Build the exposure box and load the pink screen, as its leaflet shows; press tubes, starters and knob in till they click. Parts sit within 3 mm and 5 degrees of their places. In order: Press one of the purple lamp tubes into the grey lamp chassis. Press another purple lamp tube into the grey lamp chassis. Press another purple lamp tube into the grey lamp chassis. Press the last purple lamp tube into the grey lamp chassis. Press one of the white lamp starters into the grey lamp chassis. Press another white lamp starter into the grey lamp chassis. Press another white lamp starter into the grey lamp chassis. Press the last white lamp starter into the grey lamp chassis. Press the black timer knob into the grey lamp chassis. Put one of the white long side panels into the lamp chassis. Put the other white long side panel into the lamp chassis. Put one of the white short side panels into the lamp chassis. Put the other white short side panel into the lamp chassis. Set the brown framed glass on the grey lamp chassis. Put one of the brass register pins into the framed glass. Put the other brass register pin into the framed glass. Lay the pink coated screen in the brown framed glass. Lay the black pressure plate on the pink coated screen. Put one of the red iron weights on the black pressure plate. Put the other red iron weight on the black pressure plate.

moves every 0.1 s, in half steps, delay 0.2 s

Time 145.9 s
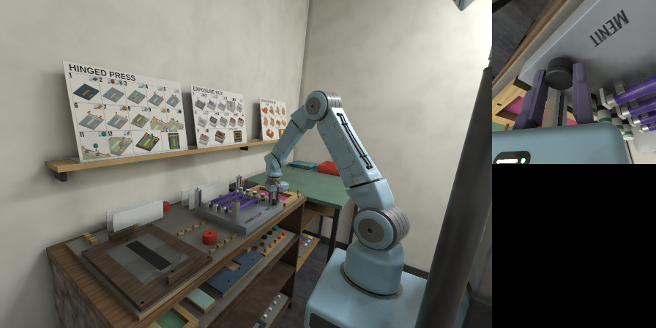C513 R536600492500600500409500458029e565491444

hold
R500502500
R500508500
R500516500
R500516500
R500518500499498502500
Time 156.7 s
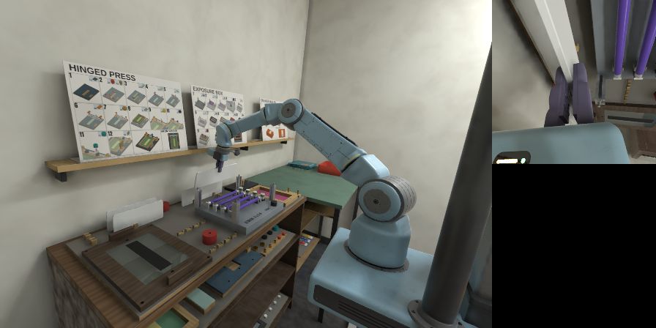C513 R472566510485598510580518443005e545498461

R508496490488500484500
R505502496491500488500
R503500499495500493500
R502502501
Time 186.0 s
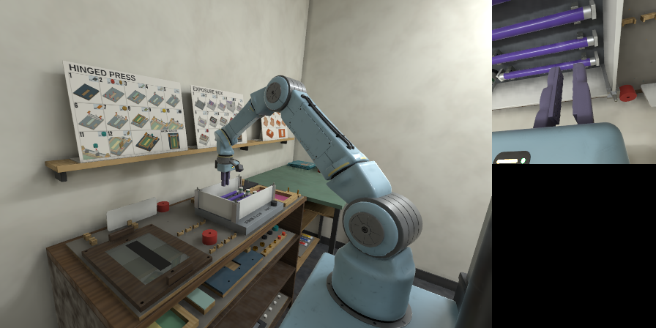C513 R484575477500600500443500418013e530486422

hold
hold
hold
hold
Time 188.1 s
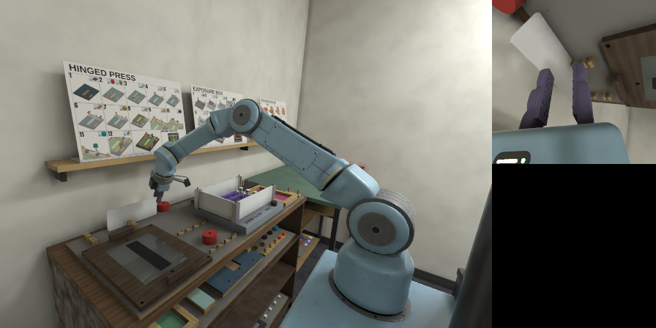C513 R415586450467591523564540434024e500509411

R478496495508488502500
R489498496
hold
R500500500500500500500
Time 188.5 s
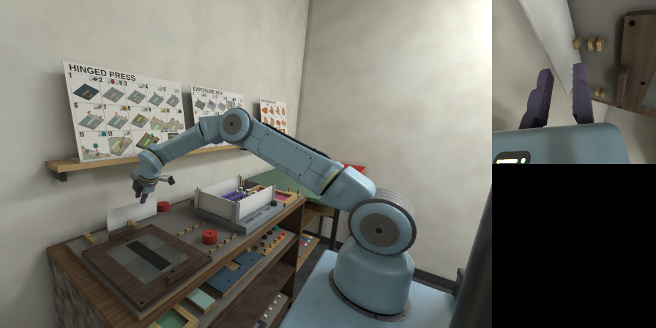C513 R406586447463589526573545448024e496512409

hold
hold
R491508509
R480516516
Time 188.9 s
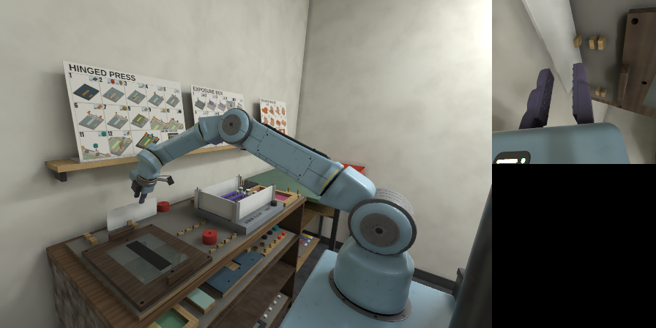C513 R406586447463589526573545449024e496512409

R469528522500498500500
R464534523
R470540520
R478538515
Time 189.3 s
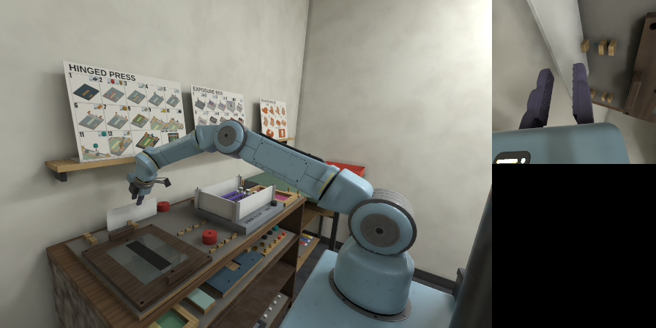C513 R400591451463589526573545449024e492525410

R483524511
R485514510
R489506508
R493502505
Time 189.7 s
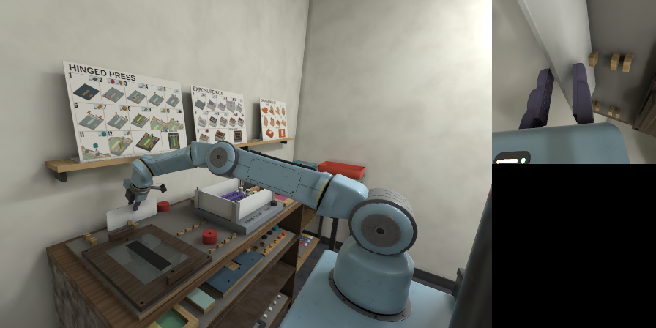C513 R395597454463589526573545449024e488537409

hold
hold
hold
R497500501500500500476
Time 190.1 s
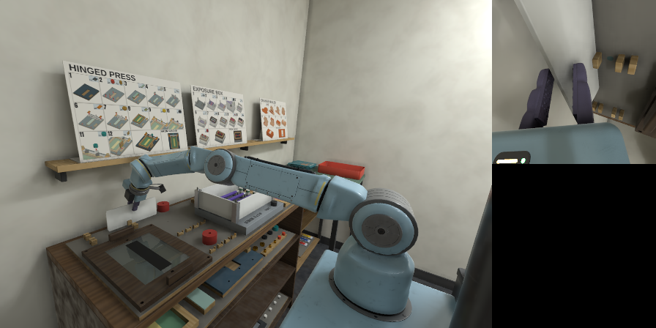C513 R395597454463589526573545449024e487541408

hold
hold
hold
hold
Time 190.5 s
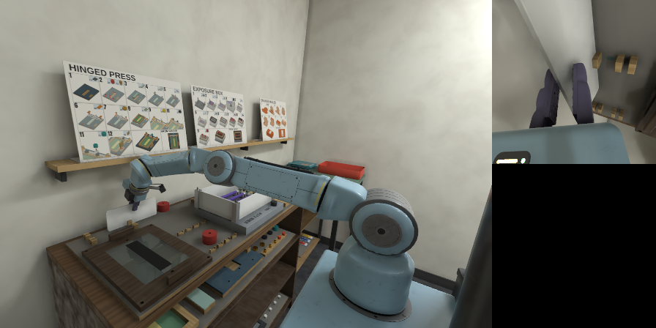C513 R395597454463590525574544449015e487541408

hold
hold
hold
R493496505
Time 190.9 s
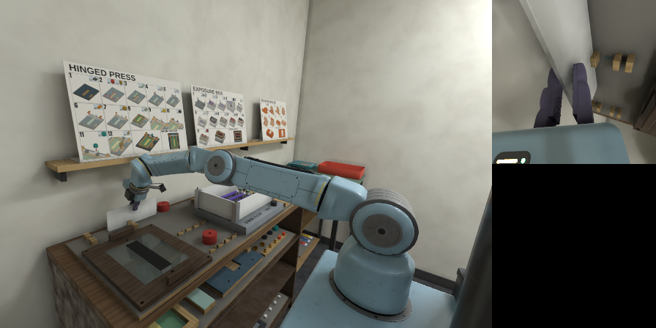C513 R395597454464590524574543449012e487541408

R493488505
R494474503
R496458503
R505454498
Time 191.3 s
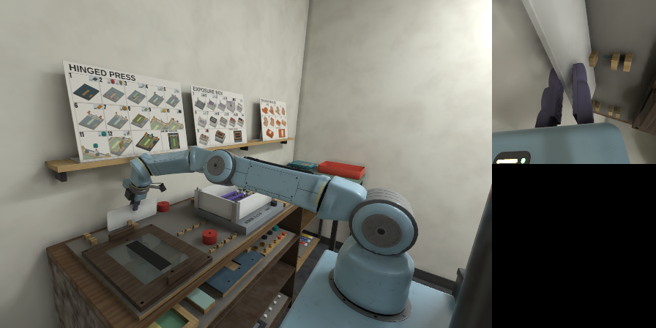C513 R396595453465591524575542449011e487539408

R517460494503502506500
R538476482501502503500
R549482477499504502500
R559484476497506501500
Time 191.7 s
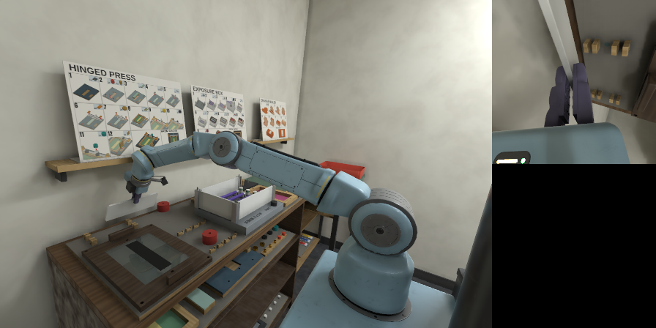C513 R400588451463589526573545449005e492522410

R577474481496508500500
R591456489491512500500
R589434504489518499500
R582420518488520498500
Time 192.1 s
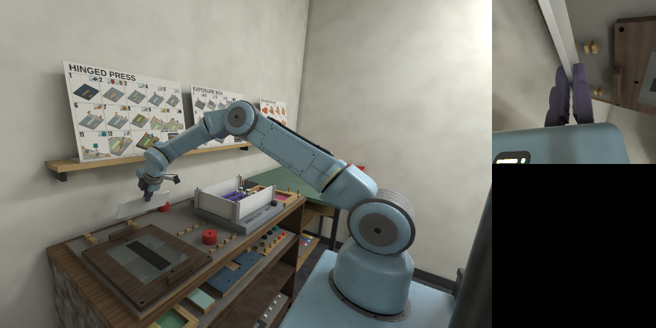C513 R417581447464590525569544442005e504501410

R578412528487522499500
R577416534487524499500
R580432542485526498500
R584452551485530498500
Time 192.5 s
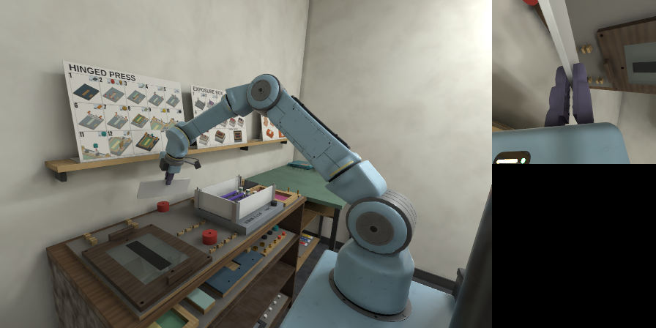C513 R434564453468592523558538428005e519486411

R588474567484536496500
R592490577482540495500e545498534
R590500580483540497500
R594502582483540497500
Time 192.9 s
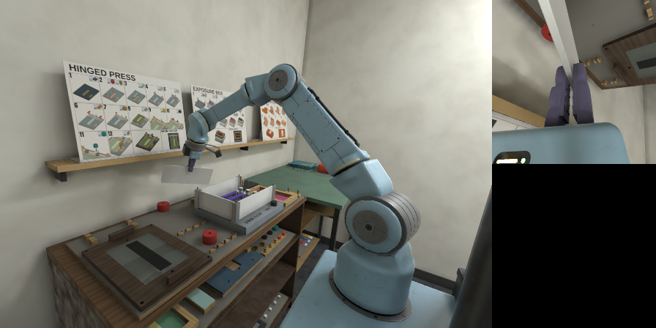C513 R453557466476595519537527411005e530481416

R590504580484540496500
R590504580484540496500
R592504581485542494500
R592504581487542495500
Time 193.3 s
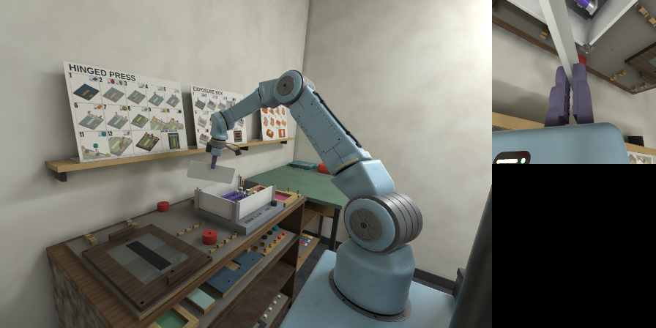C513 R473558484483598513509514401005e537484424

R589504579490540494500
R592502581490542492500
R592502581489542491500
R590504580489540491500
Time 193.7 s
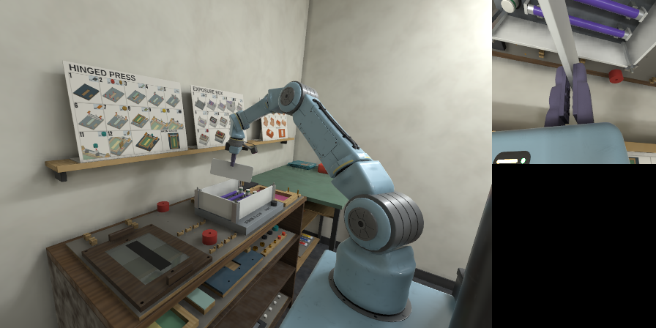C513 R493559503491599508477506403005e541490432

R583504574490538492500
R577502568492536493500
R555502549494526494500
R535504528497516496500
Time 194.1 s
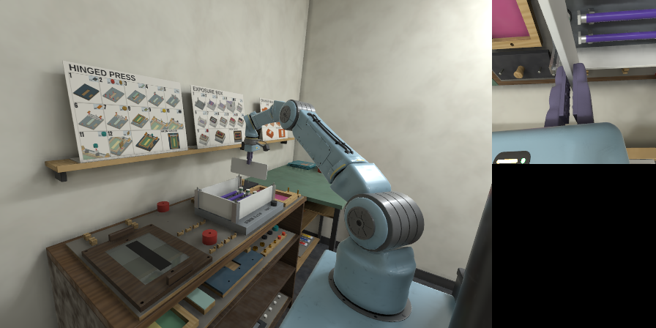C513 R512559519498600502449500414005e544505443

R517502514499508497500
R510498508
R503500504
hold
